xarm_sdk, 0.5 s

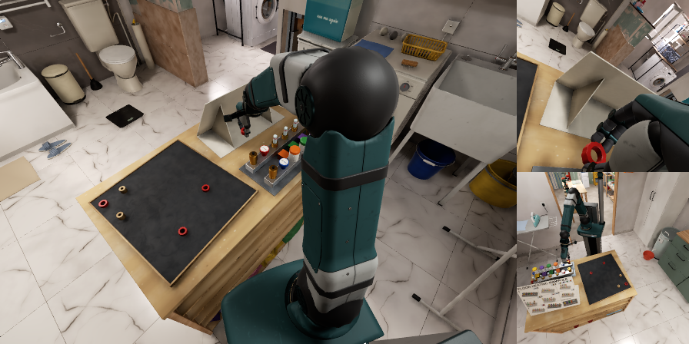R 605 3 241, 1 0 -100, 100 -3 1, 23, tips 15 26 124, 24 64 125, 6 63 125. Base. Head -18 52. Camera 11 150 778, 59 -19 -79, -31 -95 0
arm.set_servo_cartesian([604.5, 2.7, 240.8, 179.5, -0.3, 88.3])
arm.set_gripper_position(203)
arm.move_thumb(15.1, 25.8, 124.3)
arm.move_index(23.7, 64.1, 124.8)
arm.move_middle(6.1, 63.3, 125.1)
base.move(0.0, 0.0, 0.0)
head.move(-18.2, 51.8)

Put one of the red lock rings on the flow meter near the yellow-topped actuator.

arm.set_servo_cartesian([607.0, -130.5, 247.1, 179.8, -0.1, 75.2])
arm.set_gripper_position(70)
arm.move_thumb(15.3, 40.1, 120.9)
arm.move_index(22.8, 59.2, 123.6)
arm.move_middle(6.1, 55.1, 121.9)
base.move(0.1, 0.0, 0.0)
